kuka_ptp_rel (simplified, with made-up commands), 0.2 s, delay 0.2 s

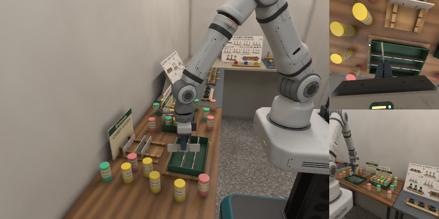R joints -24 31 117 -1 33 18, 487 193 101, 0 -1 -100, 13 -99 1, 2. Torso joints 539. Base. Camera 441 801 569, 16 -88 -45, -99 -16 -4

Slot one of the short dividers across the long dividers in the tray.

PTP_REL {A1 -0.59, A2 0.33, A3 0.63, A4 -0.27, A5 -0.99, A6 3.41}
GRIP(0.0)
